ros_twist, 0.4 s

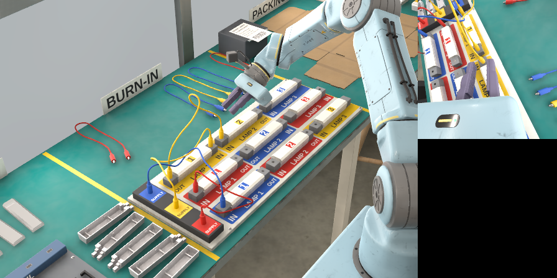R 606 -166 904, 23 84 -50, 96 -27 -1, 21. Base. Camera -180 798 1750, 53 -59 -61, -77 -64 -4

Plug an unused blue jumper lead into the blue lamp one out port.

twist: {linear: {x: 0.050, y: -0.023, z: 0.159}, angular: {x: -0.43, y: 0.20, z: -0.50}}
gripper: {position: 0.021}
cmd_vel: {linear: {x: 0.000, y: 0.000}, angular: {z: 0.000}}
